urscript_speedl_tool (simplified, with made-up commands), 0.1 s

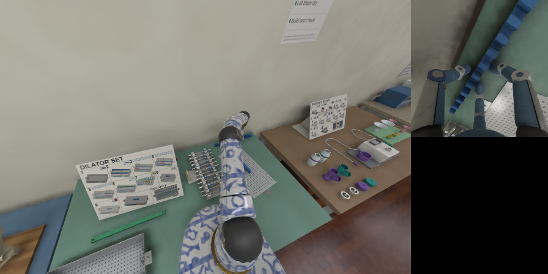R 218 750 738, -7 98 17, 34 18 -92, 40, tips 0 -28 146, 24 14 146, -24 14 146. Base. Camera 768, 0 70 72, 100 0 0

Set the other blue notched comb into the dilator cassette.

speedl(in_tool([0.000, 0.000, 0.000, 0.00, 0.00, 0.00]), a=5)
rq_move(184)
set_thumb([0.000, 0.010, 0.000])
set_index([0.000, 0.000, 0.000])
set_middle([0.015, 0.000, 0.000])
set_base([0.000, 0.000, 0.00])
